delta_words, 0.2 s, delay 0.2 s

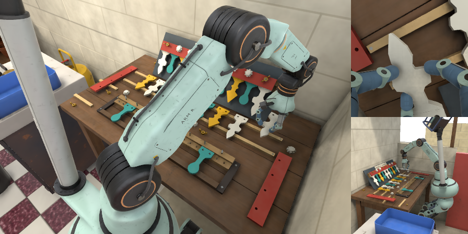R 356 597 532, -10 99 -13, 8 14 99, 42, tips 0 -24 144, 29 14 146, -28 11 145. Base. Camera 676, -1 71 70, 100 2 0

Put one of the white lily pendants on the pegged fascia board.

R left 67 up 26 away 1 ccw 1 close 15t500501500i487496496m510499497 B500500500
